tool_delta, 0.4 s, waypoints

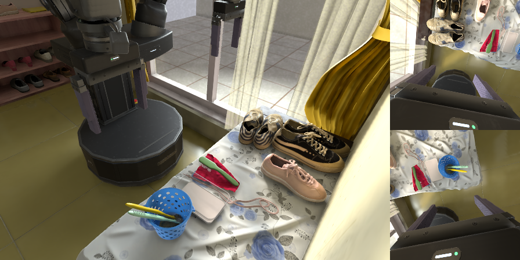R -156 280 401, 0 100 0, -65 0 -76, 110. L 111 258 779, 0 100 0, -65 0 -76, 110. Camera 595, 2 63 78, 100 -2 0

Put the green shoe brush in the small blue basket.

R504477526500511500460 L500500500
